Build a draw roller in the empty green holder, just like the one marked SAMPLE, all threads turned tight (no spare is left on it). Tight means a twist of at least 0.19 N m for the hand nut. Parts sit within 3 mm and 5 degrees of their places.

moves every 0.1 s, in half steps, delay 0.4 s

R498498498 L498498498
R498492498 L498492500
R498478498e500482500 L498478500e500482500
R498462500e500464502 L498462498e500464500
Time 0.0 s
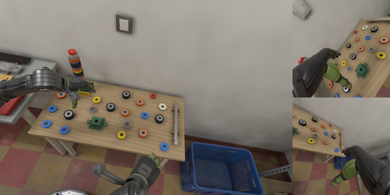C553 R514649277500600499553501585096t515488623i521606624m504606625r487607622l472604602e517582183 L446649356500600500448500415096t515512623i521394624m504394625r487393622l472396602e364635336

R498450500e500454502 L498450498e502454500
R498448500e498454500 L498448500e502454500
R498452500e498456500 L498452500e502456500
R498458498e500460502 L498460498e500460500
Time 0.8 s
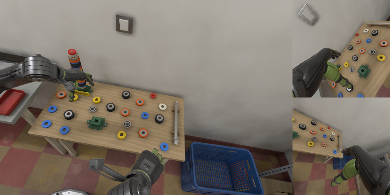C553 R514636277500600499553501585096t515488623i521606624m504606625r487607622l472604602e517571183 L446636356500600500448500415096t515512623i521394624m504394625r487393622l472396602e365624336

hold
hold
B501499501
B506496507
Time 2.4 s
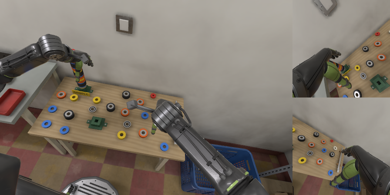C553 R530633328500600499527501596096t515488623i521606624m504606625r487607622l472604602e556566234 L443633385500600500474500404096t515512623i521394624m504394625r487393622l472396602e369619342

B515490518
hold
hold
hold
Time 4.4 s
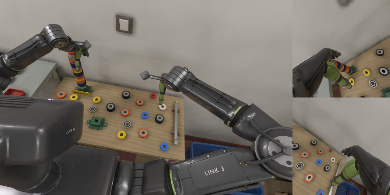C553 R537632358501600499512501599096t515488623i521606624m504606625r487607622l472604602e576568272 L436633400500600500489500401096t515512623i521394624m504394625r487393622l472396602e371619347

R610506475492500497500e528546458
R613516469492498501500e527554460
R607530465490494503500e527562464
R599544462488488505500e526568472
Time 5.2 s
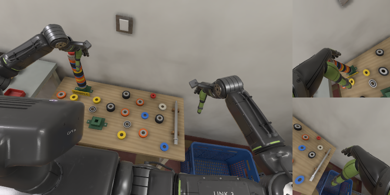C553 R581635350502600491512509599096t515488623i521606624m504606625r487607622l472604602e586585255 L437633400500600500489500401096t515512623i521394624m504394625r487393622l472396602e371620347

R515594491495454514500e514582527
R498590502499448514500
R483586513501444512500e504572548
R472578522505444508500e499560556
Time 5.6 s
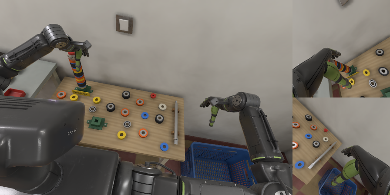C553 R595653343496598482490517598096t515488623i521606624m504606625r487607622l472604602e591602253 L437633400500600500489500401096t515512623i521394624m504394625r487393622l472396602e371620347

R463566531509442507500e495548564
R461556533509442507500e490540567
R459544537512444505500e488528571
R461534539514446503500e484520567
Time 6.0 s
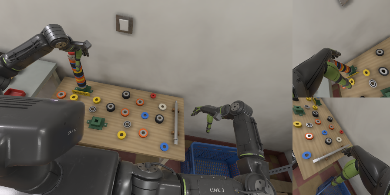C553 R593673344493598480451514586096t515488623i521606624m504606625r487607622l472604602e593619261 L437633400500600500489500401096t515512623i521394624m504394625r487393622l472396602e371619347

R463522537514450501500e485510565
R467514533514454501500e483506557
R471506532514460499500e484502551
R476502528512466499500e484498545
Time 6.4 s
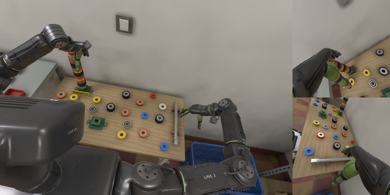C553 R585685353496599485419505558096t515488623i521606624m504606625r487607622l472604602e591627275 L437633400500600500489500401096t515512623i521394624m504394625r487393622l472396602e371619347

R480498524510472499500e487494541
R486498519508478499500e487496531
R489496513506484499500e490496521
R493496507504490498500
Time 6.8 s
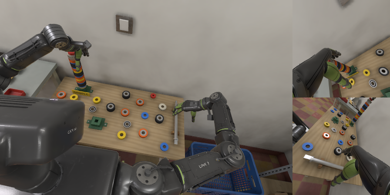C553 R579688361499600494404500529096t515488623i521606624m504606625r487607622l472604602e588629287 L437633400500600500489500401096t515512623i521394624m504394625r487393622l472396602e371619347

R496496502
hold
hold
hold
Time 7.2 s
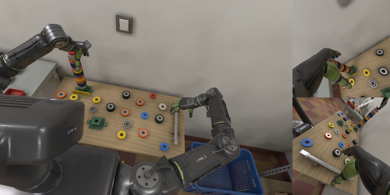C553 R576688365500600499401500514096t515488623i521606624m504606625r487607622l472604602e585627294 L437633400500600500489500401096t515512623i521394624m504394625r487393622l472396602e371619347

hold
R496496498
R496494498
hold
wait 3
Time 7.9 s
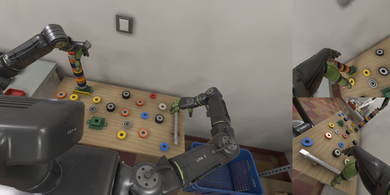C553 R576688365500600500401500513096t515488623i521606624m504606625r487607622l472604602e585627294 L437633400500600500489500401096t515512623i521394624m504394625r487393622l472396602e371619347

Ri501500500r500495501
Rm501500500r500472499l501485506
Ri502500500m502500500r501440477l505454502
Rr502442452l507437477
Rr505467448l506453454
Rr503493469l504482458
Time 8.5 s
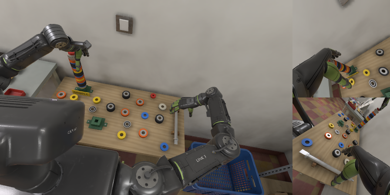C553 R576687365500600500401500513096t515488623i522605624m504606625r487603622l472604602e585627294 L437633400500600500489500401096t515512623i521394624m504394625r487393622l472396602e371619347

Rr500499492
Rr500500498l501500496
Rr499500497l501501497
Li499500500m500513500r500505501
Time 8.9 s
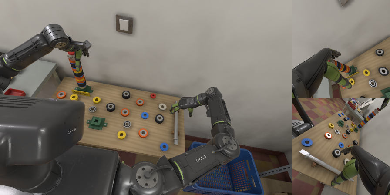C553 R576687365500600500401500513096t515488623i523606624m506606625r490540572l478537573e585627294 L437633400500600500489500401096t515512623i521394624m504394625r487393622l472396602e371619347

Rl500500499 Li497500500m500539491r500528499l501515506
Rl500500499 Li495500500m501556468r501560478l505546502
Rl500499500 Li495500500m502546454r502558452l507563477
Rl500501500 Lm502522460r504534448l506547454
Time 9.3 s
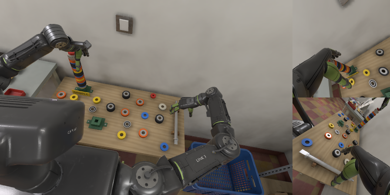C553 R576687365500600500401500513096t515488623i523606624m506606625r490540567l479539560e585627294 L437633400500600500489500401096t515512623i521394624m504394625r487393622l472396602e371619347

Rl500500501 Ll503518458
Rl501500500 Lr500500488l500500480
Ll501500496
Ll501500498
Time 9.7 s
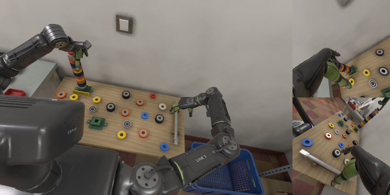C553 R576687365500600500401500513096t515488623i523606624m506606625r490540566l479539560e585627294 L437633400500600500489500401072t515512623i516395624m505454587r490458587l477454593e371619347

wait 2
R498510498t500506501i501491501m500493500 L493508493500500498500t500493502i500510502l500500499
R498526496t500512501i501485501m500488500 L487522485500500494500t500488502
R496546496t500513501i500486501m500488500 L478546476499500490500t500489501i500509501
R496558498502498500500t500513500i500489500m500488500 L467566467497500486500t500491500i500505500
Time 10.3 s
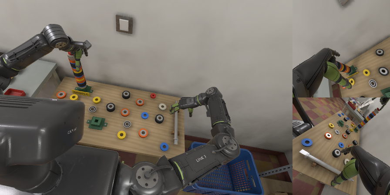C553 R576687365500600500401500513096t515488623i523606624m506606625r490540566l479539560e585627294 L437633400500600500489500401072t515512623i515395624m506456575r490460566l479461561e371619347

R496550498t500512500i500489500m500488500 L459580458497500482500t500498499i500504500
R498530498t500513500i500490500m500488500 L458588454498500478500t500501500i500501500
R498510498t500513500i500489500m500488500 L456590454498500478500t500491501i500510501m500500498r500500499l500499498
Rt500511500i500495500m501488500 L456590454498500478500t500499500i500501500m500501500l500500499
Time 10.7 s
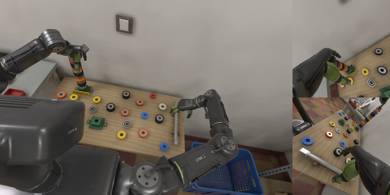C553 R576693365500600500401500513080t515499624i524592626m506596625r490540566l479539560e585630295 L435639397504600500489500401056t515502625i515405626m506456575r490460566l479461560e366624344

R498498498t500503500i500494500m501495500 L456590454498500478500t500488500i500510500m500500499r500500499l500500499e433516410
Rt500502500i500496500m500496500 L458592454496500478500t500480499i501519499m500500497r500500497l501500497e439502411
Rt500499500i500499500m500499500 L458592454496500478500t500503499i500496499m500500501r500500501l501500501
Rt501509499i499495499m500494499r500500499l500500499 L458592454498500480500
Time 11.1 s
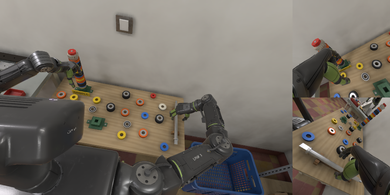C553 R576701365500600500401500513051t515514624i524579626m506581625r490540566l479539560e583633296 L426658389518598498489500401050t515498625i515410626m506456574r490460566l479461560e350635330

Rt500503500i500499500m500499500r500501500l499500500 L457592456500500480500m500500502r500500502l500500502
Rt500510498i500494499m500495499r500500499l500500499 L461590459497500482500
Rt499498500i500501500m500502500r500500501l500500501 L467578463497500486500i500499500
L474564470499500488500
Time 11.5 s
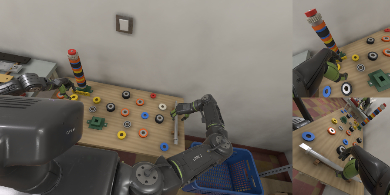C553 R576701365500600500401500513040t515519624i524573626m506574625r490540566l479539560e583633296 L418678379534594496489500401028t515483625i516424626m506456572r490460564l479461558e337637310

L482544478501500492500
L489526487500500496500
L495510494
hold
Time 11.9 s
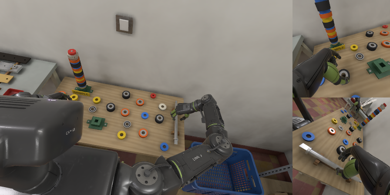C553 R576701365500600500401500513028t515526623i524569625m506570625r490540565l479539559e583633296 L410697371546589494489499401049t515497624i515409625m506456574r490460566l479461560e331635298

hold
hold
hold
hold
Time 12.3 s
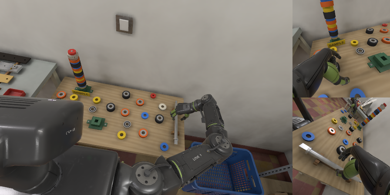C553 R576701365500600500401500513035t515522624i523572625m507573625r490540566l478539560e583633296 L407704368550587494489500401049t515497624i515409625m506456574r490460566l479461560e330635296

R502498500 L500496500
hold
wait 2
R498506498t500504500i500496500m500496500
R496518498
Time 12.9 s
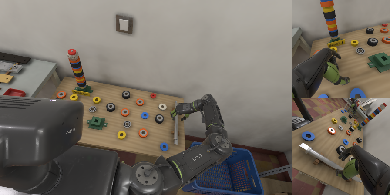C553 R576701365500600500401500513035t515522624i523572625m507573625r490540566l478539560e583633296 L407704368549587494489500401049t515497624i515409625m506456574r490460566l479461560e330635296

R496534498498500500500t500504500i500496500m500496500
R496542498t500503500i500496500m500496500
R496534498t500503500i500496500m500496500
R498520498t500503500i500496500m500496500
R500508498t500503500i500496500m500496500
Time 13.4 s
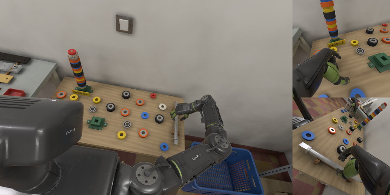C553 R576703365500600500401500512030t515524624i523569625m507570625r490540566l478539560e583634297 L407704368549587494489500401049t515497624i515409625m506456574r490460566l479461560e330635296

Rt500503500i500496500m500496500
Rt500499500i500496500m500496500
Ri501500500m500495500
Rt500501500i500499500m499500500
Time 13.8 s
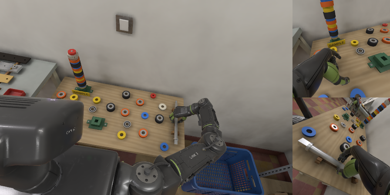C553 R575711365500600499401500513022t515528624i523564625m506565625r490540566l478539560e581638299 L407704368549587494489500401049t515497624i515409625m506456574r490460566l479461560e330635296

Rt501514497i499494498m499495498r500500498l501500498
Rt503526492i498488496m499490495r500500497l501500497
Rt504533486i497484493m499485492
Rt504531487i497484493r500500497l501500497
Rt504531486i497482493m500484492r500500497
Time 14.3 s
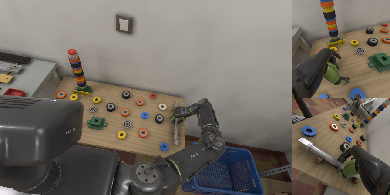C553 R575711364500600499401500512019t515527624i524561625m506561626r490540566l478539560e580638299 L407704368549587494489500401049t515497624i515409625m506456574r490460566l479461560e330635296

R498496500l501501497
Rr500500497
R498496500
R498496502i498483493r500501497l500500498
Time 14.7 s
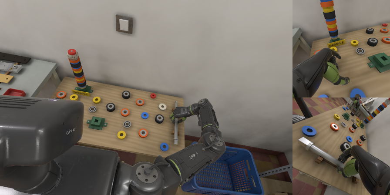C553 R575712364500600499401500512014t515532624i523560625m505560625r490540563l479539557e580638299 L407704368549587494489500401049t515497624i515409625m506456574r490460566l479461560e330635296

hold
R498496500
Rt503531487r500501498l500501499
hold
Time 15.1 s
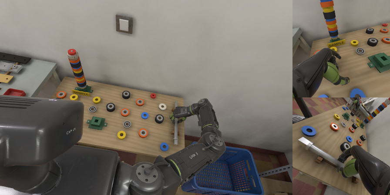C553 R575712365500600499401500513014t515531624i523560625m507560625r490540560l479540554e580638299 L408704368549587494489500401049t515497624i515409625m506456574r490460566l479461560e330635296

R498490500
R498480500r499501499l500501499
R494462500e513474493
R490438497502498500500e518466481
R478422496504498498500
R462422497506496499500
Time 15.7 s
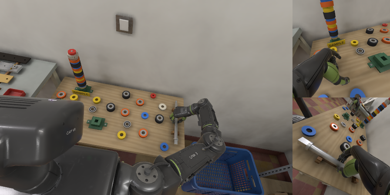C553 R575711365500600499401500513014t515531624i524560625m507560625r490541557l479541552e580638299 L408704368549587494489500401049t515497624i515409625m506456574r490460566l479461560e330635296

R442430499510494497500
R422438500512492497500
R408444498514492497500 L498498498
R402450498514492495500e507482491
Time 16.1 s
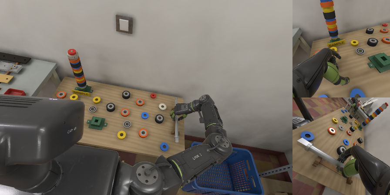C553 R573701365500600501401500512014t515531624i524560625m507560625r490542556l478542551e584632295 L408704368549587494489500401049t515497624i515409625m506456574r490460566l479461560e330634296

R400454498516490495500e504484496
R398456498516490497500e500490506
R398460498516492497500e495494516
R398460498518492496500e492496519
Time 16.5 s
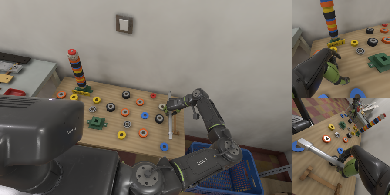C553 R558689366503600510400502506014t515531624i524560625m507560625r490542556l478542551e587628290 L408704368549587494489500401049t515497624i515409625m506456574r490460566l479461560e330635296

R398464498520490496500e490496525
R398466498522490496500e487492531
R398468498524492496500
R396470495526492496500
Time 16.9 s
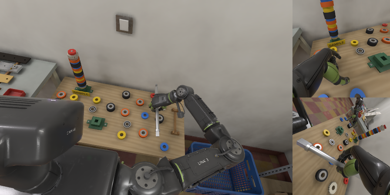C553 R536681366505597522400505500014t515531624i524560625m507560625r490542556l478542551e587626291 L407704368549587494489500401049t515497624i515409625m506456574r490460566l479461560e330635296

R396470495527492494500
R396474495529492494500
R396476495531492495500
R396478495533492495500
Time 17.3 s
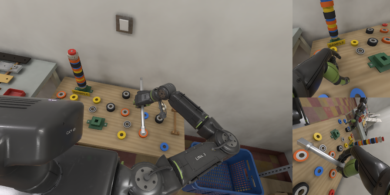C553 R514675367507592538401510495014t515531624i524560625m507560625r490542556l478542551e584625298 L407704368549587494489500401049t515497624i515409625m506456574r490460566l479461560e330635296

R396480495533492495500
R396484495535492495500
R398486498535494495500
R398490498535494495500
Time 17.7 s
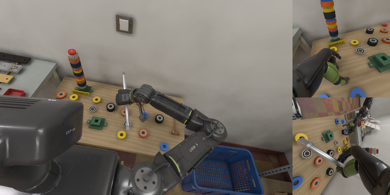C553 R491670368509582557402516491014t516531624i524560625m507560625r490542556l478542551e577626310 L407704368549587494489500401049t515497624i515409625m506456574r490460566l479461560e330635296

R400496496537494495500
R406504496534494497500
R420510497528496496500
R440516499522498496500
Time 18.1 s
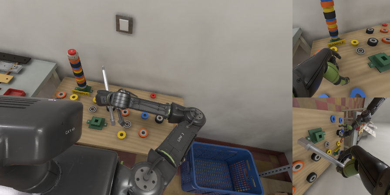C553 R468667369508565575403523491014t516531624i524560625m507560625r490542556l478542551e561631324 L407704368549587494489500401049t515497624i515409625m506456574r490460566l479461560e330635296

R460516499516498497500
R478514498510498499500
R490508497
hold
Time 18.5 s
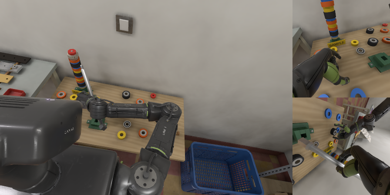C553 R447667369507546589404528493014t516532624i524560625m507560625r490542556l478542551e542639333 L407704368550587494489500401049t515497624i515409625m506456574r490460566l479461560e330635296

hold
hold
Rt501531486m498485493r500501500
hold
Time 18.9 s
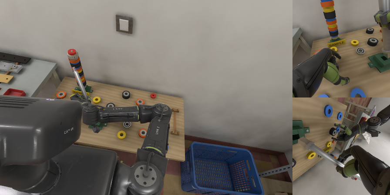C553 R440671369506538592404529495014t516532624i524560625m507560625r490542556l478542551e535644334 L407704368550587494489500401049t515497624i515409625m506456574r490460566l479461560e330635296

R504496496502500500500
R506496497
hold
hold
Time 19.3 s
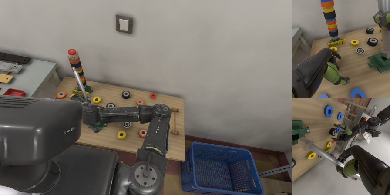C553 R440671369506538592405529494014t516532624i524560625m507560625r490542556l478542551e535644334 L407704368550587494489500401049t515497624i515409625m506456574r490460566l479461560e330635296

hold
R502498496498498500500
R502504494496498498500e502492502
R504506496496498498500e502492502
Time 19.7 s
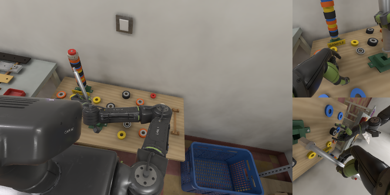C553 R441671369506538592404529495014t516532624i524560625m507561625r490543556l478542551e536644333 L407704368550587494489500401049t515497624i515409625m506456574r490460566l479461560e330635296

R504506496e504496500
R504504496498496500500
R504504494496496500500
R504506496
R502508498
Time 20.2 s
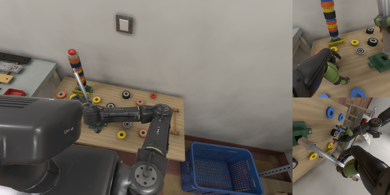C553 R441672369505540592405530493014t516532624i524560625m507561625r490543556l478542551e536643333 L407704368550587494489500401049t515497624i515409625m506456574r490460566l479461560e330635296

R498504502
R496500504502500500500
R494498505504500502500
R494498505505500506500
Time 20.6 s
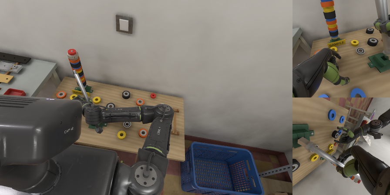C553 R442675369504542591405530490014t516532624i524560625m507561625r490543556l478542551e538643333 L407704368550587494489500401049t515497624i515409625m506456574r490460566l479461560e330635296

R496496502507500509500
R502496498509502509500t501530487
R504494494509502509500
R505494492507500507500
